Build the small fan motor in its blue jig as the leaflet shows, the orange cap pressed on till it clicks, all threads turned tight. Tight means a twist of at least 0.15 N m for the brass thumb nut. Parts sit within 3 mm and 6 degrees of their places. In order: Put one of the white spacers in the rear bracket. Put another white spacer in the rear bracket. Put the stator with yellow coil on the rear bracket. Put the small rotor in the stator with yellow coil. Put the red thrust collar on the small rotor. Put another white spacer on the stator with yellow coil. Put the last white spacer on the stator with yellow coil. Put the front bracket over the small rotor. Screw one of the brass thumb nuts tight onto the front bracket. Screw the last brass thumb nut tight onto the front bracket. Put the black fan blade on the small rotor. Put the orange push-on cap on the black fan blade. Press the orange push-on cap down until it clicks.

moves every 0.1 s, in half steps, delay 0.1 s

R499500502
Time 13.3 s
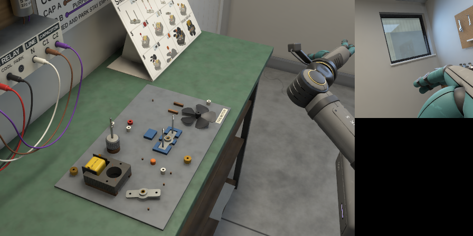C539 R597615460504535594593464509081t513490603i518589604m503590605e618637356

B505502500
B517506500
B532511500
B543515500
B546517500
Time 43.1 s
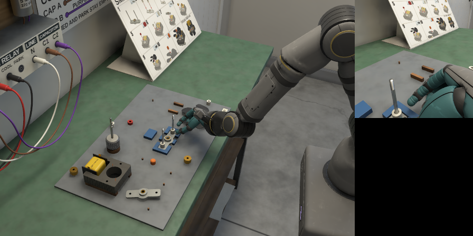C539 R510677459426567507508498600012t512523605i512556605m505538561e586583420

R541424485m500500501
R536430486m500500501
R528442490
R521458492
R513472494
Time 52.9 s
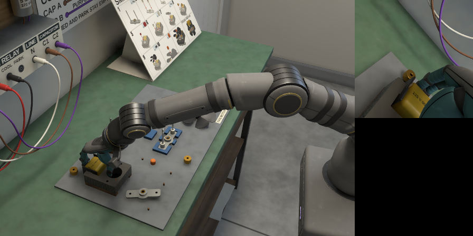C539 R458679418500600500409500541049t513509605i517570605m503570605e559611411

R510428514
R518410522
R524402529
R528398534
R531402537499500498500
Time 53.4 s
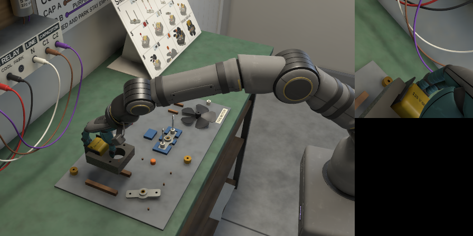C539 R461663422499600500409499541049t513508605i517569605m503570605e563604413

R536406542
R543420551
R552442563
R560462571
R564480576
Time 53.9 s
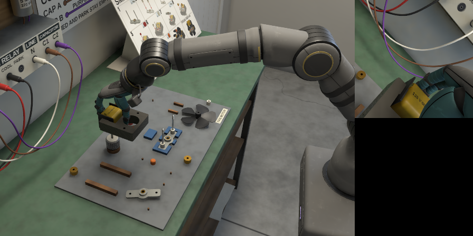C539 R470648433500600500409500541049t513508605i517569605m503570605e572593418

R564494578499502498500
R564512576
R558528569
R552538561
R542542549
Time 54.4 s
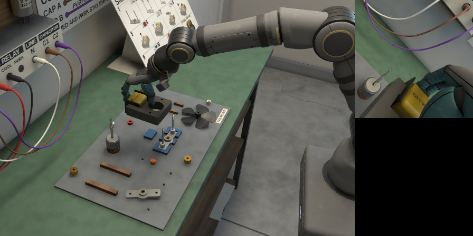C539 R482650448500600500409500542049t513508605i517569605m503570605e582585423

R533538539t501535491m501488497
R527530530
R520520521
R514510513
hold
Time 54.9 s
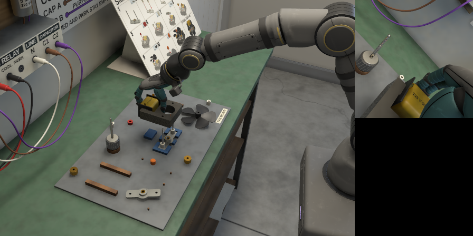C539 R490659457500600500409500542049t512508605i517569605m503570605e585584426

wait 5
R502490499
hold
hold
hold
R502494499499502498500t503535491i500478496
R500498500499502496500
R500502500501504496500
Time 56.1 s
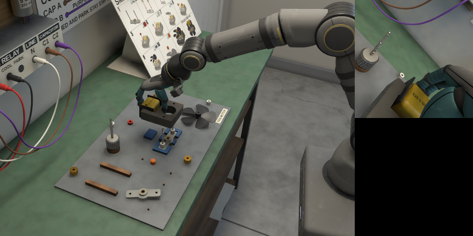C539 R491660457500600500409500542049t512508605i517569605m504570605e585584426

R500506500
R502506499
R502506501499500498500
R502502501
R502502501
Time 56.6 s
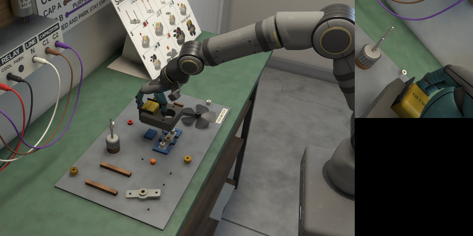C539 R490663457502600500410502544049t512508605i517569605m504570605e583585426

R502502499
R502504499
R502504499
R502506499
R502506499
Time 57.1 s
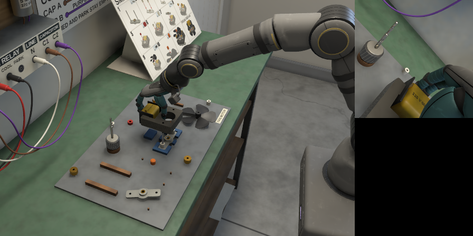C539 R490666457502600500410502543049t512508605i517569605m504570605e582586426

R502506499t504535491
R502504501
R502504501
R502508501
R502512499
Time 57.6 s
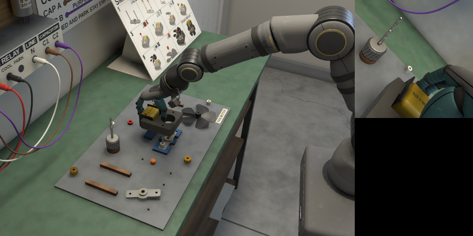C539 R490668457503600500410502543049t512509605i517569605m504570605e581587426

R502514499
R502516499
R500506500
R502502501
R502504501
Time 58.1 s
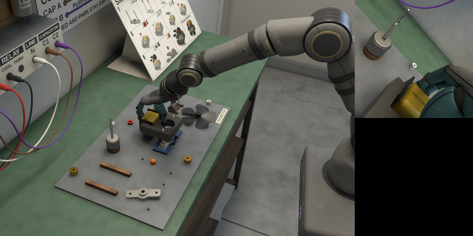C539 R490672457503600500410503543049t513509605i517570605m504570605e580588427

R502504501
R502504499
R502504499
R502506499
R502506499
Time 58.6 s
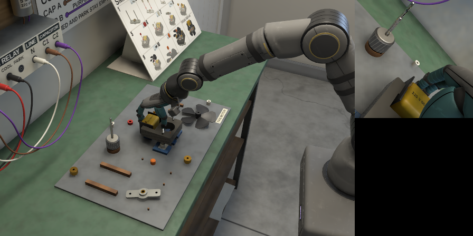C539 R491675457503600500410502543049t513509605i517570605m504570605e579588427

R502506499
R502504499
R502502499
hold
hold
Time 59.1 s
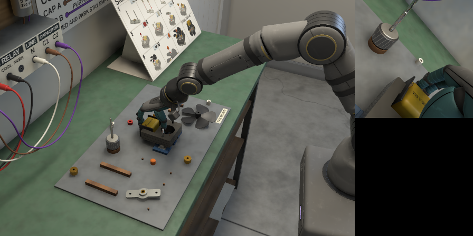C539 R490678457502600500410502543049t513509605i517570605m504570605e578589427

R502492499
hold
hold
hold
R502492499
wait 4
R502498501t502520497i500487499m500492499
Rt500502500i500499500m500499500
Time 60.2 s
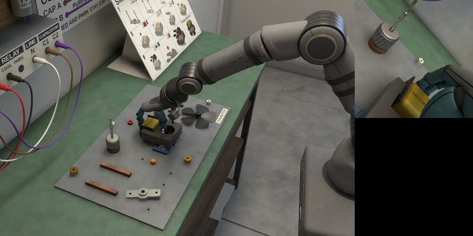C539 R490678457503600500410502543049t512509605i517570605m504570605e578589427

Rt500499500i500501500m500501500
R502498499t500498500i500501500m500501500
Rt500498500i500501500m500502500
Rt500498500i500502500m500502500
Rt500492500i500508500m500508500
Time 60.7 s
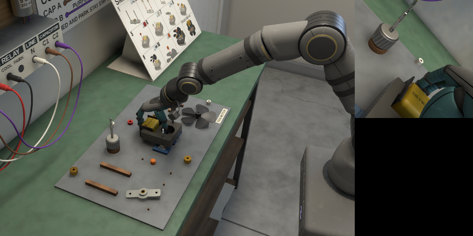C539 R490677457503600500410502543054t512506605i518573606m504573606e578589427

Rt500491499i500512499m500509499
Rt500494500i500507500m500506500
Ri500501500m500501500
R501494502i500497500m500498500
R501482502t500501500i500497500
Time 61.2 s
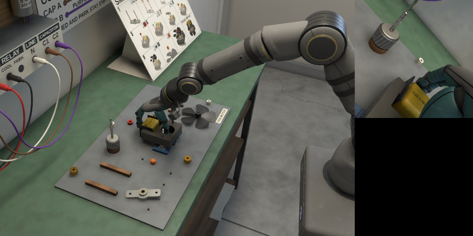C539 R491677457503600500410502543071t512498605i518582605m504581606e578589427

R501466502
R499446502
R499434502
R501428502
R501436502
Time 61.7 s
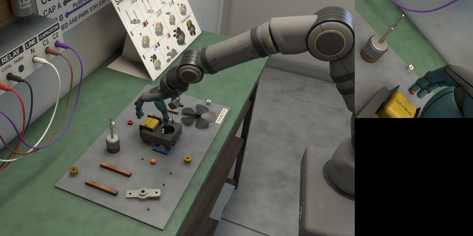C539 R491668457503600500410502543068t512499605i518580605m504580605e581587426

R500448500
R500466500
R500482500
hold
hold
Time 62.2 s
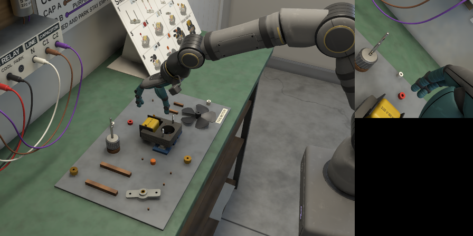C539 R491659457503600500410502543068t512499605i518580605m504580605e584584426

hold
hold
hold
R499500502
R499502502
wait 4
Rt500499500i499501500m500496499
Rt500497500i498504500m500481494
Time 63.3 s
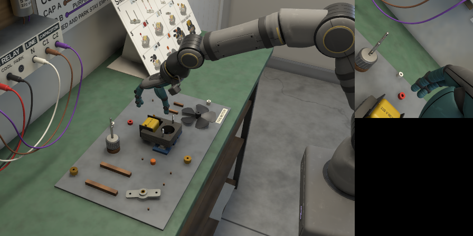C539 R490659457503600500410502543068t512499605i518580605m504579605e584585426

Rt500493499i496507499m500463477
Rt500492499i496507499m501463463
Ri498505499m500477468
Ri498503499
Rm501499492
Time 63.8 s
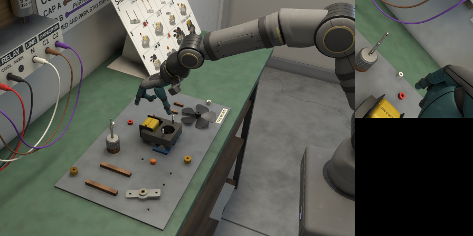C539 R490659457503600500410502543060t512490603i514589604m504537569e584585426

Rm501500495
R500498500501500502500
R497500495497500505500
R489500476487504512500m500500499
R479498452473512524500
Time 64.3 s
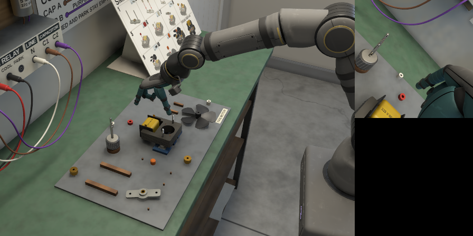C539 R490659457501600499410501543061t512490603i513589604m506537563e584584426

R469492430458522538500e512490484
R467484422449534549500e517486479
R471478431442548555500e520486476
R483474453442558555500
R498476478447566549500
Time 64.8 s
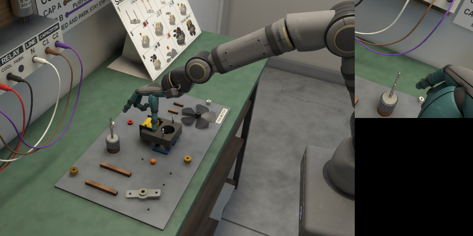C539 R482656441464589470425492565061t512490603i513589604m505537562e587582423

R513482503455566541500e523486484
R523490517465560532500e519488487
R527498524475550521500e515492494
R519502518485532512500
R509502510
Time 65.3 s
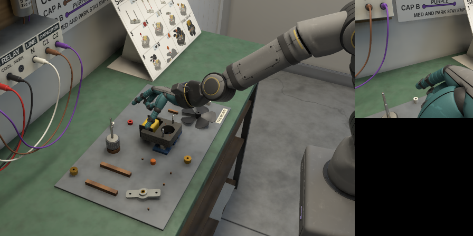C539 R485652442428564473463499593061t512490603i513589604m505537562e592579419

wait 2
R500500500500500500500
hold
R498500501t501503501i500497501
R490508503t500508501i499491501
R481518505t500511501i499489501
R467530509t500513500i500489500
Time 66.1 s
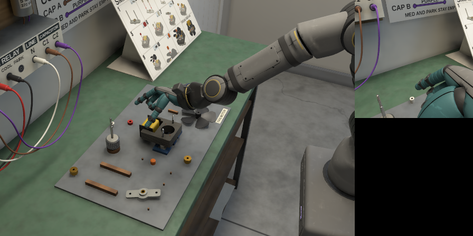C539 R485653443427563474467500594056t513493604i513585605m505537562e592580419

R459536509t500511500i500488500
R459538509t500511500i500487500
R465532507500502500500t500513500i500487500
R473524507t500512500i500489500
R483516505t500509500i500495500
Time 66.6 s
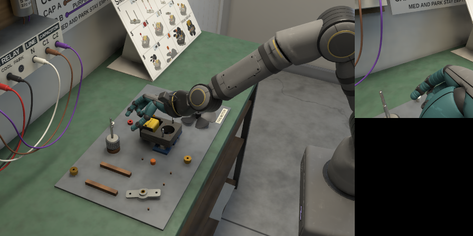C539 R477660444427563474467500594028t513511605i512566605m505537562e582585421

Rt500497500i500499500
Rt501506498i501490498m500500499
Rt500502500i500498500m499500500
Rt501508499i501494499
Rt501516496i502487496m500500498
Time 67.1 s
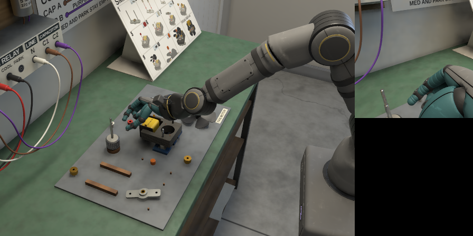C539 R474662445427563475468500595014t513520604i513555604m505537562e580587422

R496500501t500502500i500499500m500500501
R485504500t499495501i499506502
R475510499t499491502
R462516498500498500500
R455516495
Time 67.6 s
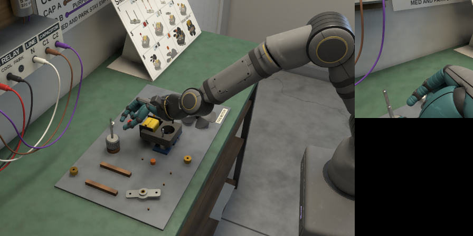C539 R472663445427563475468500595012t513522604i513557605m505537563e578588422

R461512494
R474508495
hold
hold
hold
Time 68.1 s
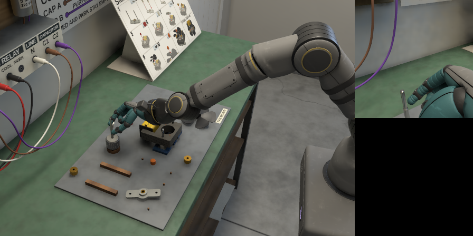C539 R465666444427563474467500594015t513520604i513558606m505537563e572593421

R500498500t500503500i500495499
Rt500505500i500494499
Ri500494500
Rt500504500i500496500
Rt500504500i500496500
Ri500495500
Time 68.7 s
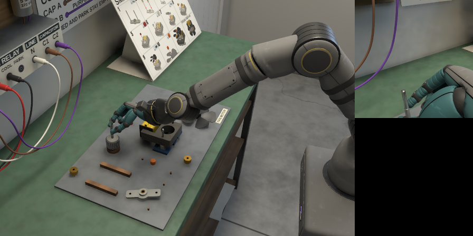C539 R465666443427563474467500594008t513524604i513553605m505537563e572593421

Rt500504500
Rt500504500i501495500
Rt500504500i500498500
Rt500504500i500500499
Rt500504500i500501500
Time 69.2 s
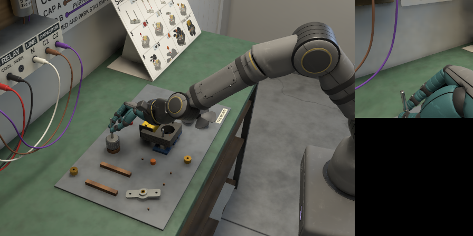C539 R465666444427563474467500594000t513530604i514547606m505537563e572593421

Rt500502499i501495498m500500499
Rt501505498i502489497m500500498
Rt501509496i502485495m500500497
Rt501511496
Rm500500497
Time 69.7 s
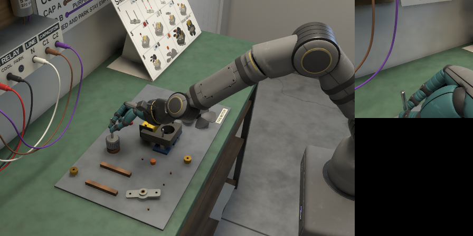C539 R465666443427563474467500594000t513531604i514545605m505537561e572593421

R501498502
R501488502m500500497
R502474501t502510497i502491497
R509456504t502506498i501494498m500500497
R520444507500502500500t502507498i501493498
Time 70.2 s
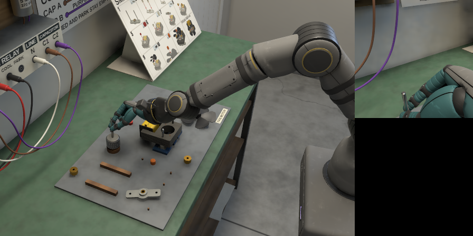C539 R465664443427563474467500594000t512531604i514545605m505537557e573592420

R538430510t502508497i501491496m500500498
R556426514500504500500t503509497i502490496m500500498
R579434522500504500500t503511496i502489495
R596450526500506500500t503512496m500501498
R610472531500506500500
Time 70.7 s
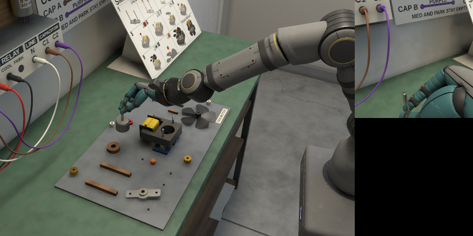C539 R474650446426563476469500595000t512531604i514545605m505537554e584583417

R614490531500506500500
R607510529500506500500
R592524525500506500500
R560540517
R532548510
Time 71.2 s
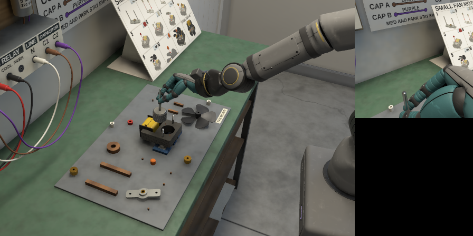C539 R496647451425562479473500596000t512532604i514545605m505538553e603576418

R512546505
R505534503
hold
R500506500
hold
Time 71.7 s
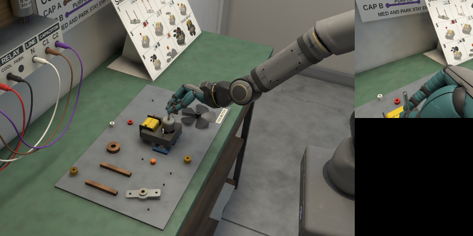C539 R502657453425563480474500597000t512532604i514545605m505538553e600576419

hold
R501498502
hold
hold
hold
